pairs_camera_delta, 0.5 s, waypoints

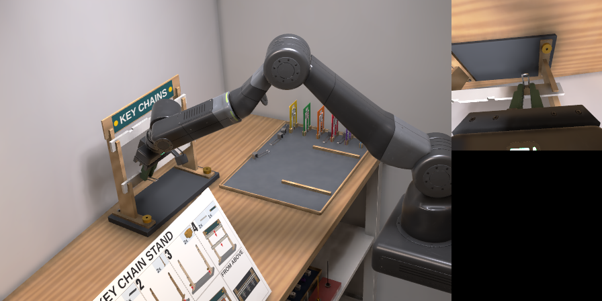R -217 64 1822, -30 66 69, -57 46 -68, 13. Base. Camera 1107, -8 -86 -51

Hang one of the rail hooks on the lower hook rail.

position x=+0 y=+2 z=+1 rotation rx=+0.4 ry=+0.3 rz=+0.7 grip=+11 | base forward=+0 left=+0 turn_left=+0.0
